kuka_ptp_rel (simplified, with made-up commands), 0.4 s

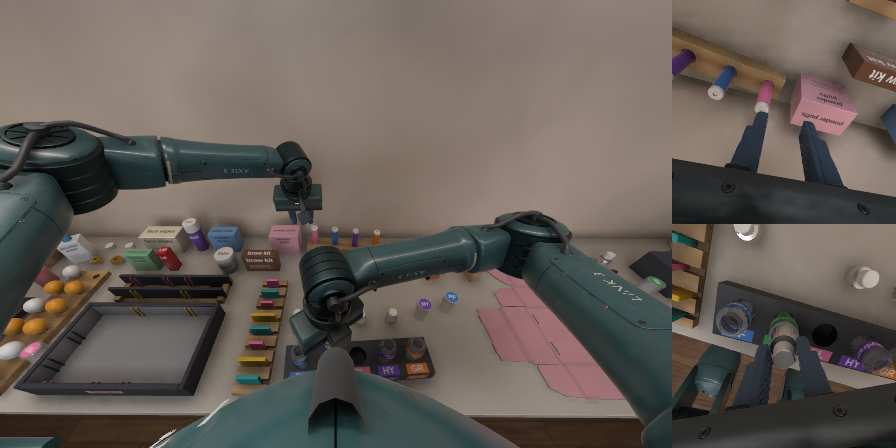R joints 74 13 -92 119 -107 92 73, 284 13 958, 1 0 -100, 54 -84 0, 25. L joints 99 20 -111 79 -95 67 -115, 586 91 1006, 30 3 -95, -6 100 1, 33. Torso joints 469. Base. Head 0 41. Camera 113 0 1404, 75 0 -66, 0 -100 0

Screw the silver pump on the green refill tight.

R: PTP_REL {A1 3.81, A2 -0.16, A3 -3.13, A4 -0.17, A5 2.43, A6 -3.89, A7 -45.44}
